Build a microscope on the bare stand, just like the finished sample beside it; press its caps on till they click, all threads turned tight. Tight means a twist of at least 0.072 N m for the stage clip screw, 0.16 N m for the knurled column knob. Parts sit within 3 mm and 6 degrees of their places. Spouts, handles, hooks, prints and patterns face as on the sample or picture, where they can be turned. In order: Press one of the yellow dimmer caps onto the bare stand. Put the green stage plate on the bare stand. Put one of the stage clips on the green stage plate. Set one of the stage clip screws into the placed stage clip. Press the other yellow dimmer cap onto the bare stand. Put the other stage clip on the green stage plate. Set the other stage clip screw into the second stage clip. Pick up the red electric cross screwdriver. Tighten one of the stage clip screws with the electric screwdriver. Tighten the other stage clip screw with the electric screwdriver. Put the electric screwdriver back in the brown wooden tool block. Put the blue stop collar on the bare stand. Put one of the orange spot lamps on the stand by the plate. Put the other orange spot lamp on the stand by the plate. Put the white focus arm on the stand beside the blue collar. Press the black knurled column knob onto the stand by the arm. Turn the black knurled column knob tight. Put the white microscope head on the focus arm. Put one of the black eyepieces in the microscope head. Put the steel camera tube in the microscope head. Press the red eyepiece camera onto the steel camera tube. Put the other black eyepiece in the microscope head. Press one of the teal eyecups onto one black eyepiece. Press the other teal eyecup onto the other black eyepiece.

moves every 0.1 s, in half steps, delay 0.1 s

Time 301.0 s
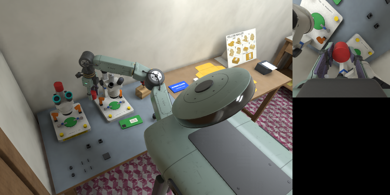C543 R433696467499600500469500405042e520656453

R552414546500510500500
R556424557500510500500
R559436569502510500500
R561446577502510498500
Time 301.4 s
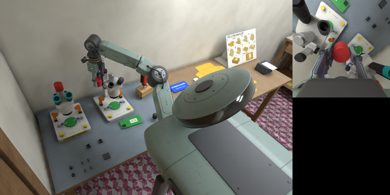C543 R443679478499600500462500407042e525650451

R559462577502510498500
R555478575500508500500
R540502556
R522518535502502500500
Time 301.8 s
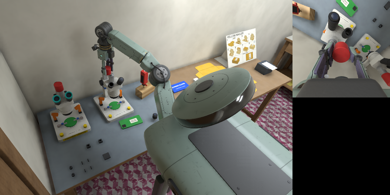C543 R454672491499600501457500410042e526649451

R507518514
R502508504
hold
hold
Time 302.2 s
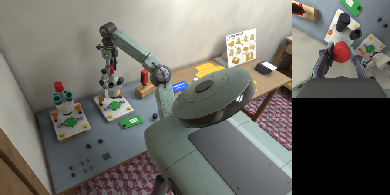C543 R457674496499600501456501410042e528650452

R500502500
R500506500
R500510498
R500512498
R500512500
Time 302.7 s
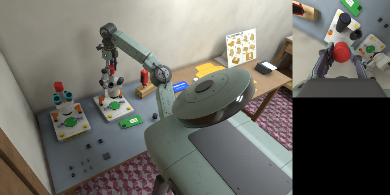C543 R457676496499600502456501410042e529651452

R498512500
R498512500
R500512500
R500512500
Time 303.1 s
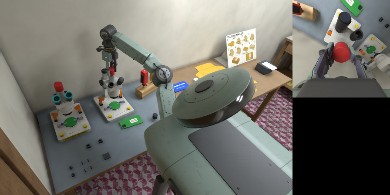C543 R457678496499600501456501410042e530652453

R500510500
R500516500
R500520502
R500524502
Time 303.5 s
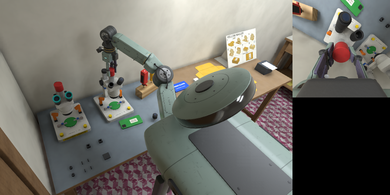C543 R457679496498600502456501410042e531652454

R500530502
R498500502
hold
R498498502
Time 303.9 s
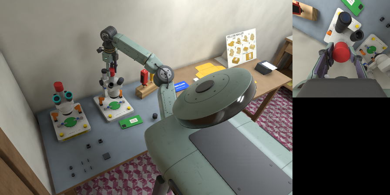C543 R457679496499600501456501410042e530652453

hold
hold
hold
R500498500500500500514
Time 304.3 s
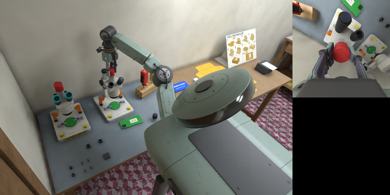C543 R457679496499600501456501410042e530652453

R502496498
hold
hold
hold
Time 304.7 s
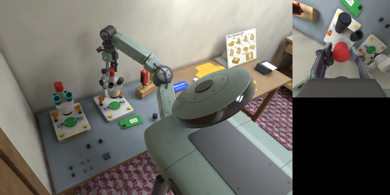C543 R457679496499600501456501410056e530652453

hold
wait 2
R500480500
R500460500
R506446492
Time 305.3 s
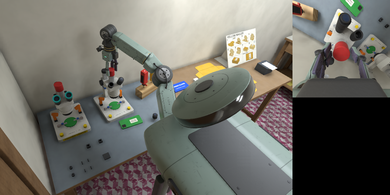C543 R457675496499600501456501410056e528650452

R521450487500498498496
R553472482500490500500
R587504480498482500500
R609526481498476500500
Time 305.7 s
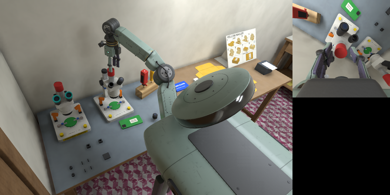C543 R464668493499600502460501408052e531647450

R609538483498476500500
R605548485498474500500
R603554487498474498500
R601558487498474498500
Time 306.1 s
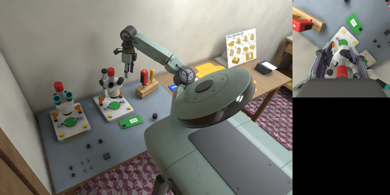C543 R486676490499600501477501403052e558650451

R601560485498474498500
R597564482498474500500
R593568478498474500500
R589574474498474498500
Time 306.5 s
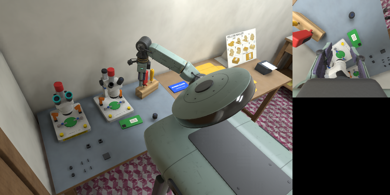C543 R509691486499600501497501400052e585661447

R581578470498474498500e586540460
R564584461498474500500e578528451
R550588450498474498500e568534457
R532590445500472498500e553548470
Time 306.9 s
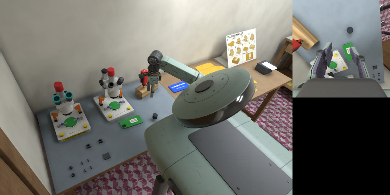C543 R523708478500600500516500401052e601669439

R522594447500472500500
R528596463498474500500
R535590484498478500500
R528572497
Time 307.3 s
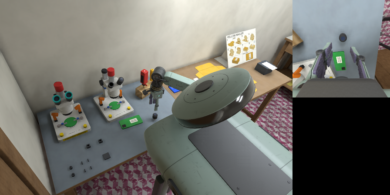C543 R529728470500600500535500406052e610681434

R514548501
R506526500500500498500
hold
R500500500
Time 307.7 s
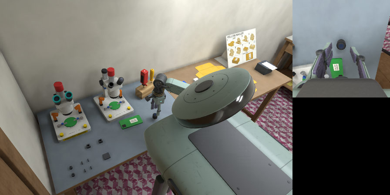C543 R531734470500600500536500407052e612685433

hold
R500502500
R498516500
R496534498
R496546498
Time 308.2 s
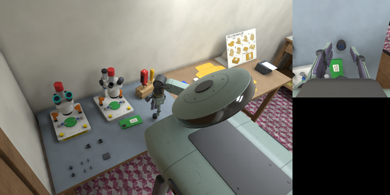C543 R531736470500600500536500407052e612686433

R498546500500500500460
R500540500500500500460
R500530500500500502460
R502516500500500502460
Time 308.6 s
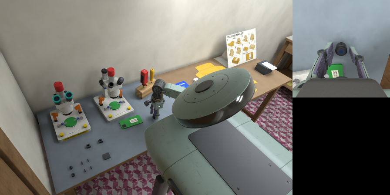C543 R530745470500600500536500407043e612690433

R502506500500500500461
hold
hold
R500482500
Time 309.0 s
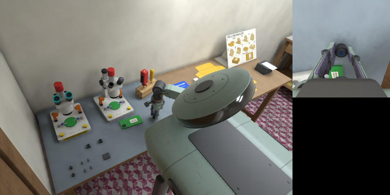C543 R530747470500600500536500407032e612691433

R496460500502498500500
R488432499508496502500
R476416499512496505500
R460406498514494507500
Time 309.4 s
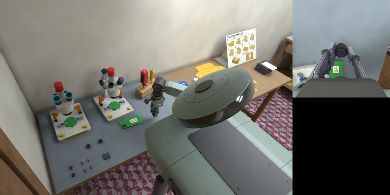C543 R528734470498600504538505407032e612685433

R448406498514492507500
R440410497516492507500
R434412497516494507500
R432418497516494509500
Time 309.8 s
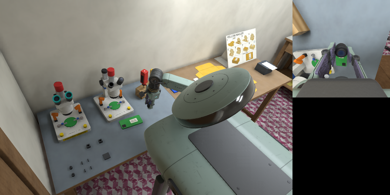C543 R516715469493599515542517411032e605675437

R428418495516494509500
R428422497516494509500
R424420497514492509500
R424422497514492509500
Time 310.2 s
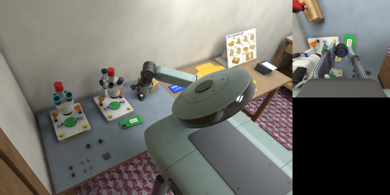C543 R503701468488596524544527414032e598667441

R422424496516492509500
R420424498516494509500e439460521
R418430500516494511500e430484535
R414434504516492511500e428486533
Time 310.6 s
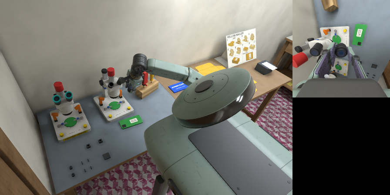C543 R484683468480592534547540421032e582657447

R412442508516492509500e422492535
R413464514514494509500e422504535
R421492522512496509500e437510529
R445514526508498506500e463510518
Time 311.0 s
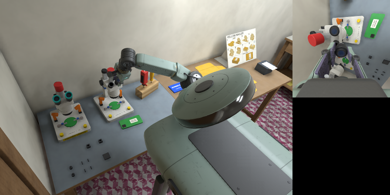C543 R468675470473588540548548427032e569657452

R471524519
R492520510
hold
hold
